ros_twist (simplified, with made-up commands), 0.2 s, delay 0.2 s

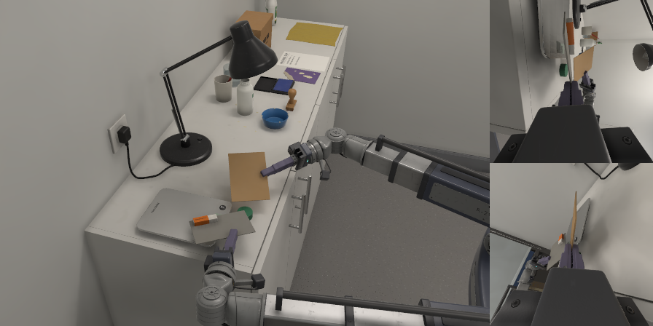R 715 -190 921, 70 69 -16, 18 -39 -90, 1. L 729 49 910, 14 -97 -20, 12 -19 98, 1. Camera 478 756 1725, 23 -75 -62, -95 -30 0

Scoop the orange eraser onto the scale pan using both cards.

right_twist: {linear: {x: -0.001, y: -0.040, z: -0.002}, angular: {x: 0.00, y: 0.01, z: -0.03}}
right_gripper: {position: 0.000}
left_twist: {linear: {x: 0.119, y: -0.091, z: 0.020}, angular: {x: -0.12, y: 0.31, z: 0.12}}
left_gripper: {position: 0.000}
